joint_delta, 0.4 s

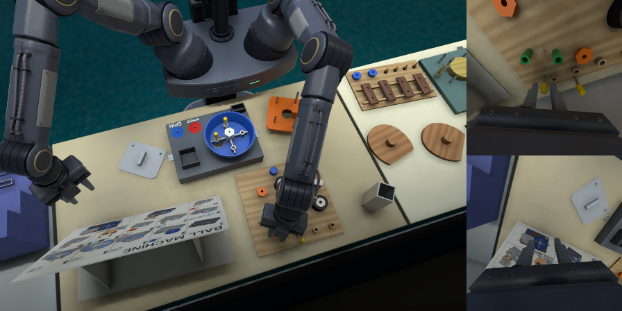R joints 28 29 -5 78 -16 63 -56, 455 -502 183, 0 0 -100, -49 87 0, 41. L joints -15 78 7 43 -28 54 0, 677 -32 62, 21 -13 -97, 51 86 0, 25. Torso joints 510. Base. Camera 781 -185 913, -40 11 -91, 27 96 0

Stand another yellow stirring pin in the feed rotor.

L500499500501500500500475 B500500500
